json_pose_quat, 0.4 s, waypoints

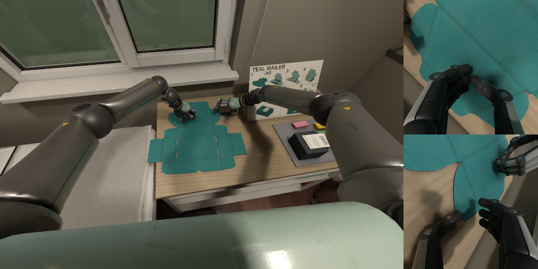R 730 -174 34, 28 68 -68, 25 63 74, 33, tips 0 -27 145, 23 23 146, 0 23 146, -23 23 146. L 704 18 22, 23 -33 -92, -53 75 -40, 1, tips 0 8 143, 23 -10 147, 0 -10 147, -23 -10 147. Base. Head -5 55. Camera 124 -8 669, 57 -5 -82, -9 -100 0
{"right": {"position": [0.730, -0.174, 0.034], "rotation": [0.080, 0.174, 0.899, 0.395], "gripper": 0.033, "thumb": [0.000, -0.027, 0.145], "index": [0.023, 0.023, 0.146], "middle": [0.000, 0.023, 0.146], "ring": [-0.023, 0.023, 0.146]}, "left": {"position": [0.704, 0.018, 0.022], "rotation": [0.063, -0.298, 0.932, -0.196], "gripper": 0.001, "thumb": [0.000, 0.008, 0.143], "index": [0.023, -0.010, 0.147], "middle": [0.000, -0.010, 0.147], "ring": [-0.023, -0.010, 0.147]}, "base": [0.000, 0.000, 0.000], "head": [-0.087, 0.961]}

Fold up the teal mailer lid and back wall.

{"right": {"position": [0.729, -0.165, 0.050], "rotation": [0.078, 0.172, 0.892, 0.412], "gripper": 0.024, "thumb": [0.000, -0.028, 0.146], "index": [0.023, 0.024, 0.147], "middle": [0.000, 0.024, 0.147], "ring": [-0.023, 0.024, 0.147]}, "left": {"position": [0.704, 0.018, 0.013], "rotation": [0.060, -0.298, 0.932, -0.195], "gripper": 0.017, "thumb": [0.000, 0.023, 0.149], "middle": [0.000, -0.011, 0.147]}, "head": [-0.085, 0.961]}
